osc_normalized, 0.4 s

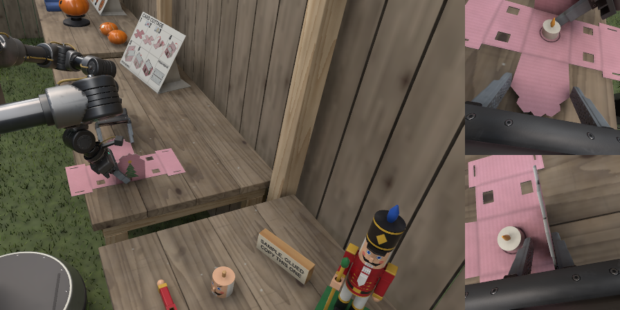R 476 6 17, 57 12 -81, 22 -98 1, 31. L 454 192 30, 15 -69 -71, -98 -21 0, 96. Base. Camera 513 -1007 819, 25 78 -57, 97 -24 10

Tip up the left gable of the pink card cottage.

[0.000, 0.000, 0.000, 0.000, 0.000, 0.000, 0.44, 0.037, -0.165, 0.240, 0.000, 0.000, 0.000, -0.58, 0.000, 0.000, 0.000]
